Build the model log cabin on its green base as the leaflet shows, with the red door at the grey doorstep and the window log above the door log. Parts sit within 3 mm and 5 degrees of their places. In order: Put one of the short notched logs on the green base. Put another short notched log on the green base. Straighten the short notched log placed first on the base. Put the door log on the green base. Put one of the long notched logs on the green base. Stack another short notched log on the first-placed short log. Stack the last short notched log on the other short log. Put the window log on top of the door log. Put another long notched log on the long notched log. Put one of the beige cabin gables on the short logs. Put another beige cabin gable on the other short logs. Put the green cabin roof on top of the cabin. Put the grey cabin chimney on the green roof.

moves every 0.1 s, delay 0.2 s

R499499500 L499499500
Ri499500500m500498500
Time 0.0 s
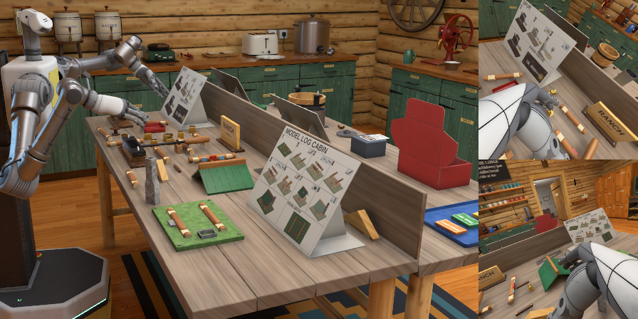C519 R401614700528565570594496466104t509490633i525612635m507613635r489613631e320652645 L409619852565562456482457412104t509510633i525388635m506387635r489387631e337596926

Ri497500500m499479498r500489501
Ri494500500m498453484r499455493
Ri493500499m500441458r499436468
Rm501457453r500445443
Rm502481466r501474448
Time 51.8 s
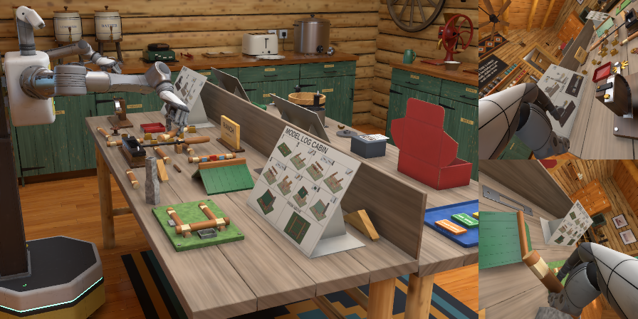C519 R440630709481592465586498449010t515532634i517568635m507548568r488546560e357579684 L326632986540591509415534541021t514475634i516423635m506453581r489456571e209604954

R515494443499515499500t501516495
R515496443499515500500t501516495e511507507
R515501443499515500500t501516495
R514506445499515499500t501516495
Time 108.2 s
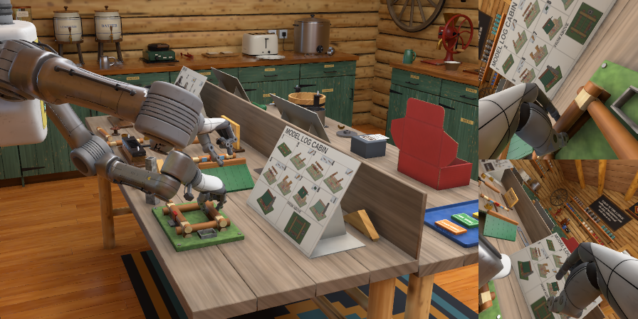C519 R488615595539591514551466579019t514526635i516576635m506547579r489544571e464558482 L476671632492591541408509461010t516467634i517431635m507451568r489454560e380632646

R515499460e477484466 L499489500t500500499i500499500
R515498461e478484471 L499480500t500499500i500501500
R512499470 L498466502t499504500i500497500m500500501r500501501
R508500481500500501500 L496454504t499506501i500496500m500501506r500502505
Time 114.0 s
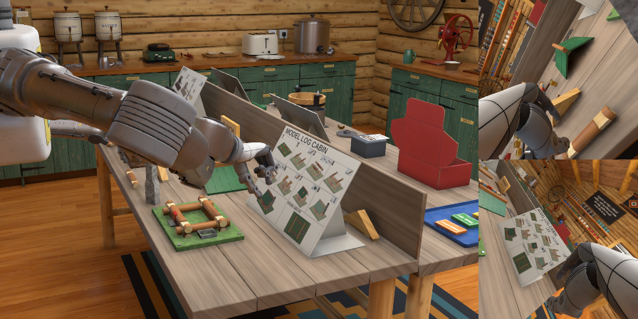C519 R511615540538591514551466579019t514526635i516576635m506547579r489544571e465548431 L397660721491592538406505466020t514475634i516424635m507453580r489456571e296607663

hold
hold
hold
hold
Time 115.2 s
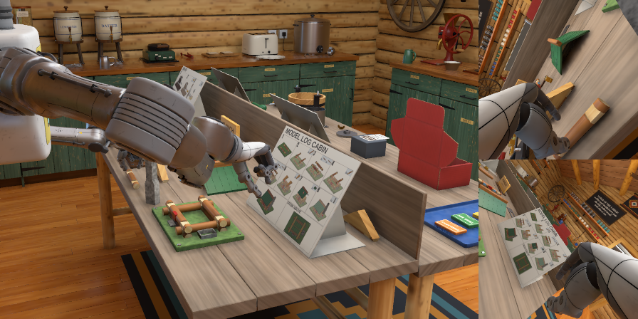C519 R511615541538591514551466579019t514526635i516576635m506547579r489544571e465548431 L396669722491592538406505466020t514475634i516424635m507453580r489456571e298611660

hold
hold
L499502500
L499507500
L500512499
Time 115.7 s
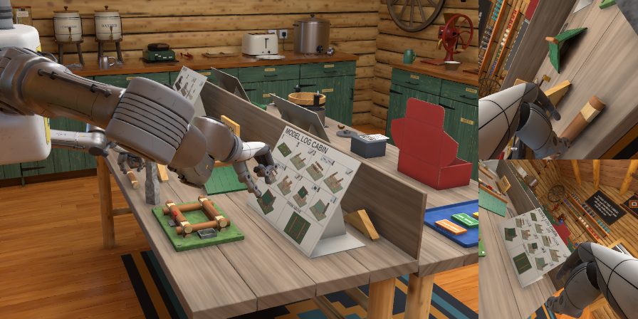C519 R511615541538591514551466579019t514526635i516576635m506547579r489544571e465548431 L396671722491592538406505466020t514475634i516424635m507453580r489456571e298612659

L500515498t500498500i500501500
L500514499t501494500i500505500
L499510499
Lt501495500i500505500
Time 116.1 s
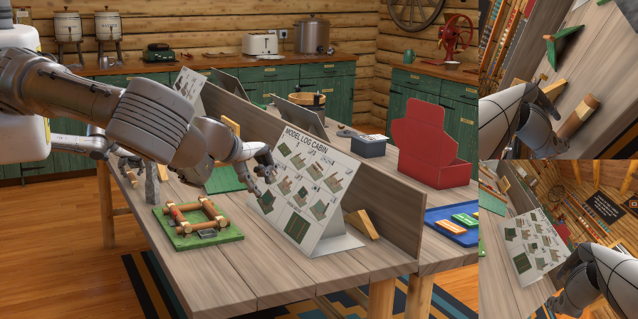C519 R511615541538591514551466579019t514526635i516576635m506547579r489544571e465548431 L396675722491592538406505466020t514474634i516424635m507453580r489456571e300614657

L499501499t501496500i500505500
Lt501496500i500505500
Lt500498499i500503499
Lt501491497i501508497m500500498r500500498
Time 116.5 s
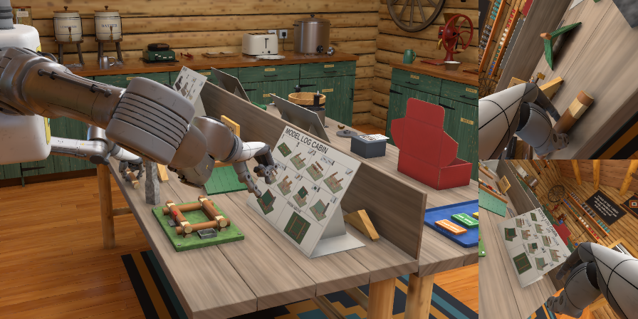C519 R511615541538591514551466579019t514526635i516576635m506547579r489544571e465548431 L396678722491592538406505466012t515469634i516429636m507453580r489456571e300616656

Lt501485495i502514495m500500496r500500497
Lt501483495i502516495r500500497
Lt501484495m500500496r500500497
L499495499t501484495m500500497r500500497
L499487499t501484495m500500497r500500497
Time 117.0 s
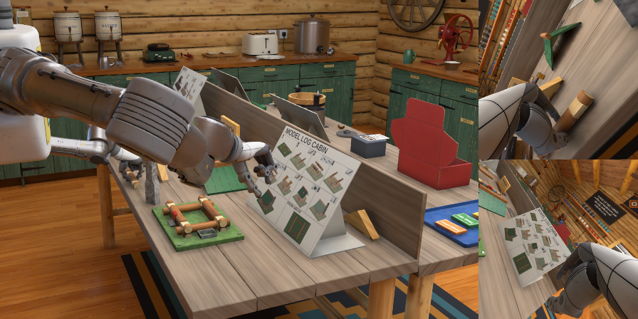C519 R511615541538591514551466579019t514526635i516576635m506547579r489544571e465548431 L396678722491592538406505466009t516467634i516431635m507453577r489456568e300616656

L500474499t501484495m500500497r500500497
L500460499t501484495m500500497r500499497
L502449497500501500500t501484495m500500497r500499497
L503444494499503500500t501484495m500500497r500499497
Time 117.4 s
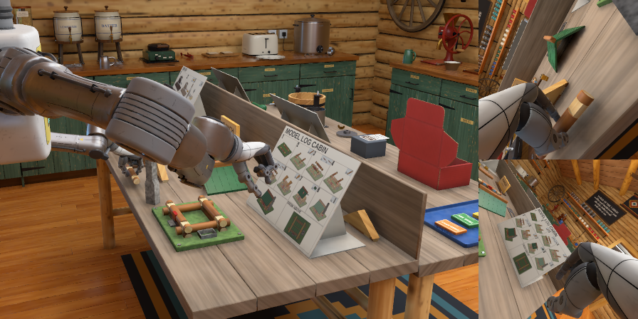C519 R511615541538591514551466579019t514526635i516576635m506547579r489544571e465548431 L396671722491592538406505466009t516467634i516431635m507453573r489456564e299614658

L506442490499504500500t501484495m500499497r500499498
L509443486500506500500t501484495
L512447480500508500500t501484495m500499498r500498499
L516450474500510500500t501484495
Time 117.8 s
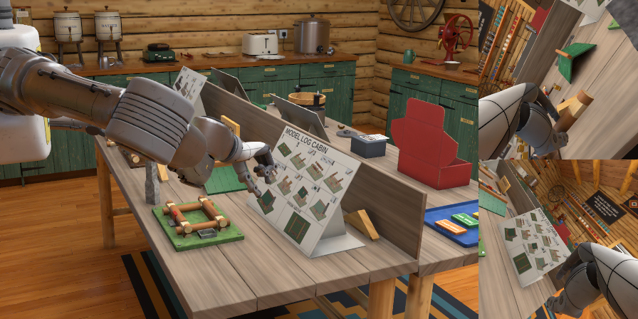C519 R511615541538591514551466579019t514526635i516576635m506547579r489544571e465548431 L398649719493592538405506470009t516467634i516431635m507452569r489455561e294602666

L520456467500513501500t501485495i503516495
L524463461499515501500t501485495
L527474456499517500500t501485495
L529483453499519500500t500484495
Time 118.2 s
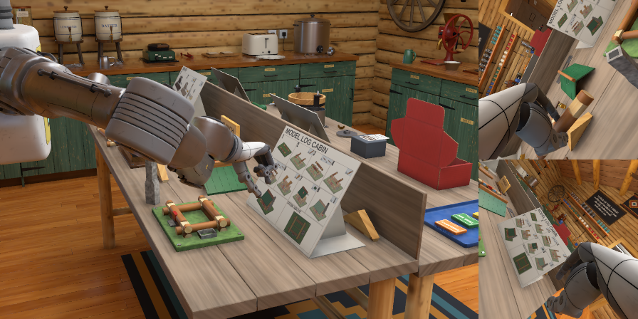C519 R511615541538591514551466579019t514526635i516576635m506547579r489544571e465548431 L406630708499592540401505485010t516467634i517431635m507452567r489453560e294591674

L530491451499520500500t500485495
L531497451499520499500t501485496
L531504451499520499500t501485496
L531508451499520499500t501485496
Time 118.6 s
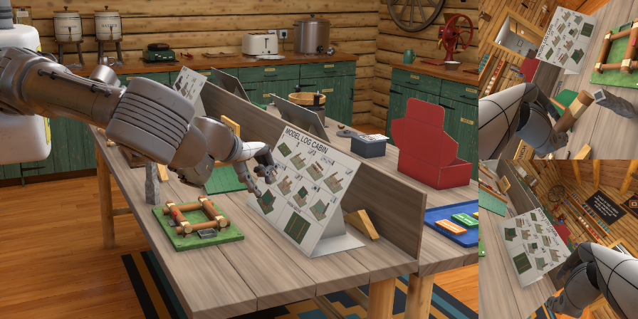C519 R511615541538591514551466579019t514526635i516576635m506547579r489544571e465548431 L418624689508592539401504511010t516467633i517431635m507452567r489453560e301585682

L530512451499519499500t501484495
L530514451499519500500t501484495
L530515452499520500500t501484495
L530515452499520499500t501484495
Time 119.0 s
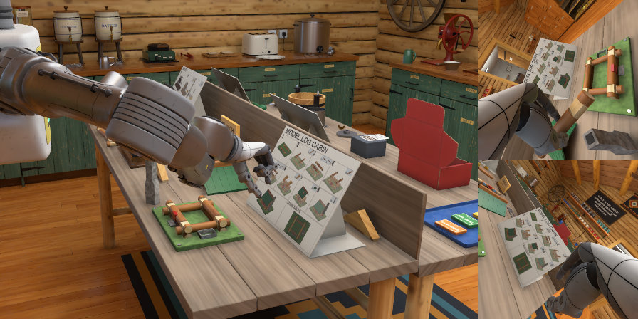C519 R511615541538591514551467579019t514526635i516576635m506547579r489544571e465548431 L431628669519592535407505537010t516467634i517431635m507452567r489453560e314590685

L530515453499519499500t501484495
L530515452499519499500t501484495
L530514452499520500500t501484495
L530515452499520500500t501484495
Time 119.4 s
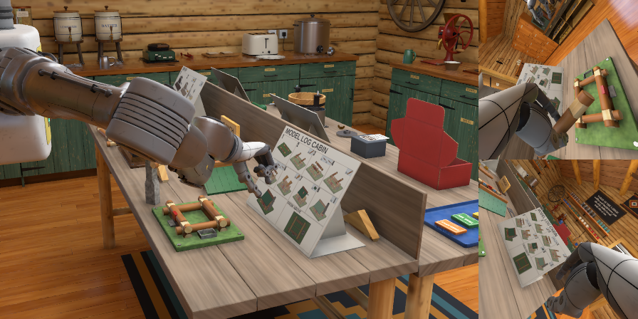C519 R511615541538591514551466579019t514526635i516576635m506547579r489544571e465548431 L444634650527592529420505560010t516467634i517431635m507452567r489453560e330598686

L531515453499519499500t501484495e547515491
L531515453499519499500t501484495e548514489
L530517453499519500500t501484495e548510488
L529520454499519500500t501484495e547508487
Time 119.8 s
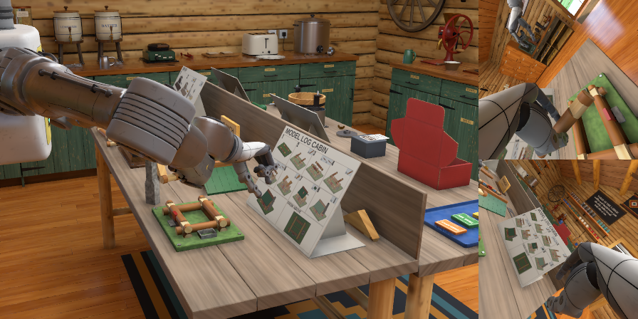C519 R511615541538591514551466579019t514526635i516576635m506547579r489544571e465548431 L457641630534592520439505579010t516467634i517431635m507452567r489453560e348605683

L524528461499516499500t501484495
L517537472499512499500t501484495
L509538484499507500500t501484495
L503530493t501484495
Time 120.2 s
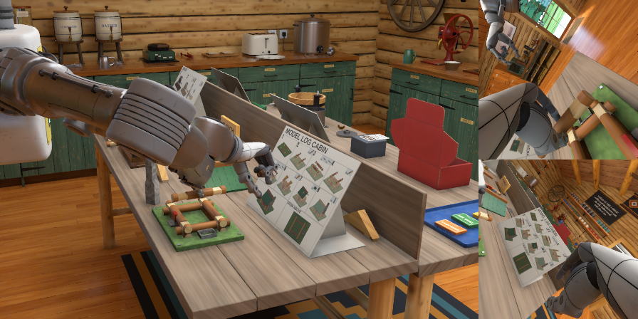C519 R511615540538591514551466579019t514526635i516576635m506547579r489544571e465548431 L468651613537592512459505591010t516467634i517431635m507452567r489453560e366609678

L500518498t501484495
L499508499t501484495
L499502500500500499500t501484495
Lt501484495
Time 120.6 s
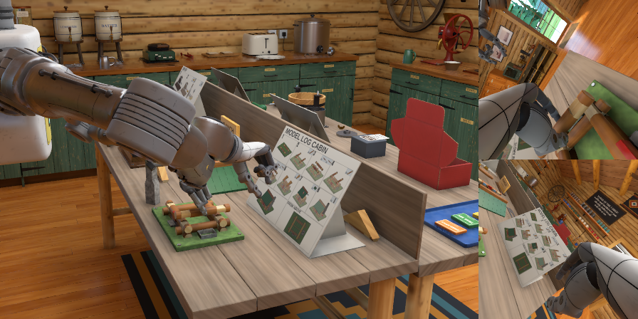C519 R511615540538591514551466579019t514526635i516576635m506547579r489544571e465548431 L470662610537592509463506593010t516467634i517431635m507452567r489453560e369613674

Lt501484495
L499500500t501484495
L499502500499500499500t501484495
L499504501498500498500t501484495
L499504501t501484495
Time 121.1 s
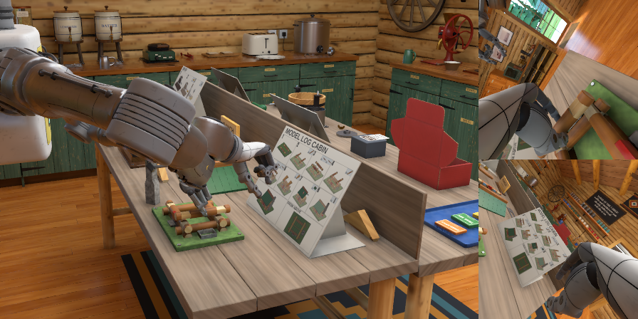C519 R511615540538591514551466579019t514526635i516576635m506547579r489544571e465548431 L470663610538592509463506593010t516467634i517431635m507452567r489453560e369613673

L498505501t501484495
L498505500500499499500t501484495
L499505500t501484495
L499504500t501484495
